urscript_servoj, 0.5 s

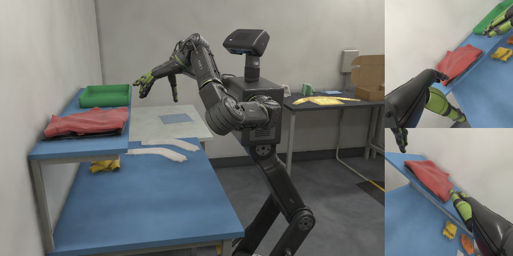R joints 113 35 -68 121 78 -101 76, 410 -75 1271, 17 2 -99, 98 12 17, 29, tips 55 104 74, 26 143 97, 4 153 102, -18 145 98, -39 121 88. L joints 105 49 -52 117 83 -103 52, 419 178 1305, 15 -3 -99, -96 22 -15, 96, tips 23 7 125, 21 -104 125, 4 -110 125, -13 -110 121, -29 -106 101. Torso joints 477. Base. Camera 486 1350 1574, -14 -94 -31, -99 16 -1
servoj([1.9737, 0.6038, -1.1945, 2.1175, 1.3584, -1.7630, 1.3334]) # right
rq_move(177) # right
set_thumb([0.055, 0.104, 0.074]) # right
set_index([0.026, 0.143, 0.097]) # right
set_middle([0.004, 0.153, 0.102]) # right
set_ring([-0.018, 0.145, 0.098]) # right
set_little([-0.039, 0.121, 0.088]) # right
servoj([1.8252, 0.8532, -0.9098, 2.0475, 1.4435, -1.7988, 0.9054]) # left
rq_move(0) # left
set_thumb([0.023, 0.007, 0.125]) # left
set_index([0.021, -0.104, 0.125]) # left
set_middle([0.004, -0.110, 0.125]) # left
set_ring([-0.013, -0.110, 0.121]) # left
set_little([-0.029, -0.106, 0.101]) # left
set_torso([0.477])
set_base([0.000, 0.000, 0.0000])

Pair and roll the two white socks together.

rq_move(115) # right
set_thumb([0.074, 0.046, 0.110]) # right
set_index([0.022, 0.118, 0.118]) # right
set_middle([0.004, 0.127, 0.120]) # right
set_ring([-0.016, 0.132, 0.110]) # right
set_little([-0.037, 0.119, 0.091]) # right
set_thumb([0.015, 0.012, 0.123]) # left
set_index([0.021, -0.106, 0.124]) # left
set_middle([0.004, -0.107, 0.126]) # left
set_ring([-0.013, -0.107, 0.122]) # left
set_little([-0.028, -0.103, 0.103]) # left
set_base([0.000, 0.000, 0.0001])
